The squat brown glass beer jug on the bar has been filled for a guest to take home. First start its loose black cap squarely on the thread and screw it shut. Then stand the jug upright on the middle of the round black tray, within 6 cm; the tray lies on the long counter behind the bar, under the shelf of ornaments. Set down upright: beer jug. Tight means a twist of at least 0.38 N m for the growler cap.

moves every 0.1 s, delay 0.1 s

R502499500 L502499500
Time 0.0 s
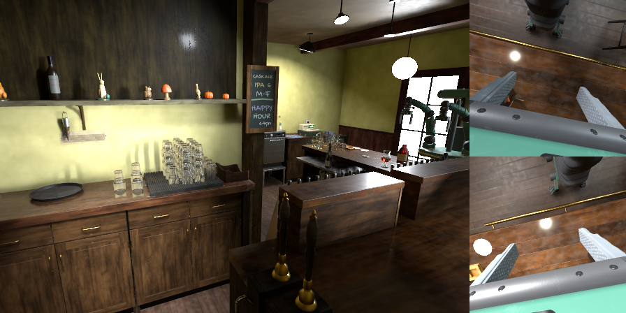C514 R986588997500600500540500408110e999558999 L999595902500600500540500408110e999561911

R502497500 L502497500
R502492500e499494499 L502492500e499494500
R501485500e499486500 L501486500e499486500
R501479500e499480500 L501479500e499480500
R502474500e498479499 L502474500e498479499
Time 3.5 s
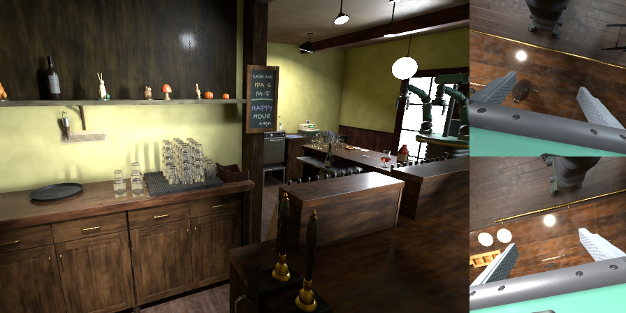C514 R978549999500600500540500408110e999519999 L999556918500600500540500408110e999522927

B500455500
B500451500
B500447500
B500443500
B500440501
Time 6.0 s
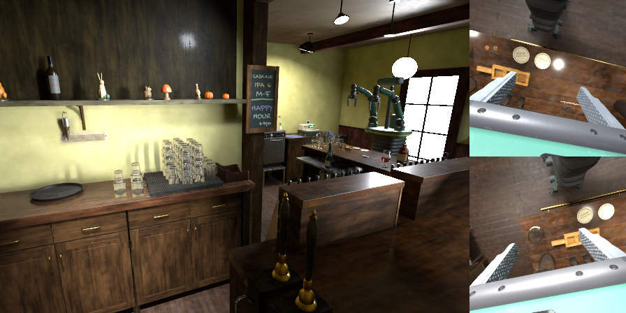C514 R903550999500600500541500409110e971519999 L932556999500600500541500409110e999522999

B500447500
L503499498 B501451501
B501456501
B500460500
B500463500
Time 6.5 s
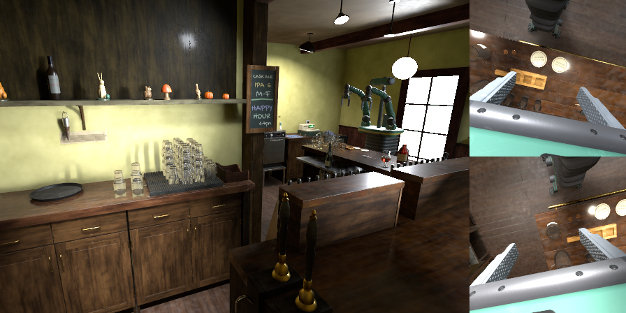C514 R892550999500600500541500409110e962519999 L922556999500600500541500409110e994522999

B500467500
B500472500
B500477500
B500481500
B500486500
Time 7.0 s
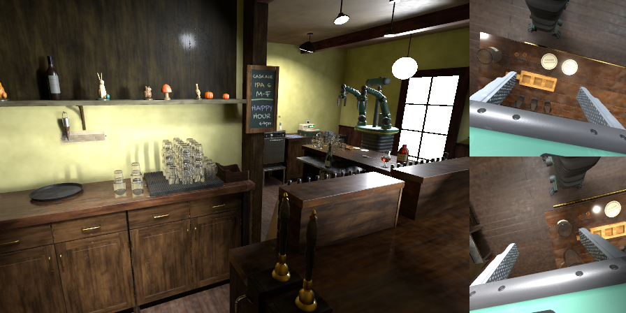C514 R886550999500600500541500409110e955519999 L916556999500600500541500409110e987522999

B500491500
hold
B500498501
B500496503
B500492506
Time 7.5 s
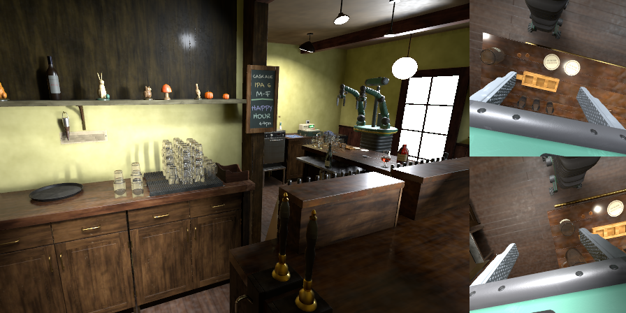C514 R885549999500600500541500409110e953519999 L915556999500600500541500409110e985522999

B500487510
B501483513
B501479515
B500475517
B500472520
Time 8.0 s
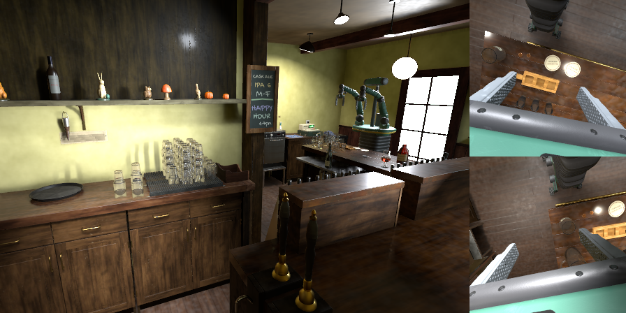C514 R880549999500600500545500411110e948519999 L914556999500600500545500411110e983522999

B501469524
B501465526
B501462529
B501459531
B501455533
